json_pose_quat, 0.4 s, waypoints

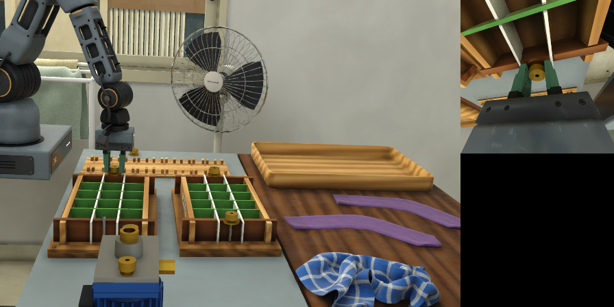R 348 -106 90, 0 0 -100, -100 -1 0, 27. Base. Camera 534 -1605 563, 8 96 -27, 100 -6 7
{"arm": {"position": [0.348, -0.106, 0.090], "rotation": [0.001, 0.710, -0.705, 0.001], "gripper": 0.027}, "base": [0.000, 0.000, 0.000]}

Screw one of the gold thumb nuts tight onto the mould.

{"arm": {"position": [0.348, -0.107, 0.090], "rotation": [-0.001, 0.740, -0.672, 0.000], "gripper": 0.017}}
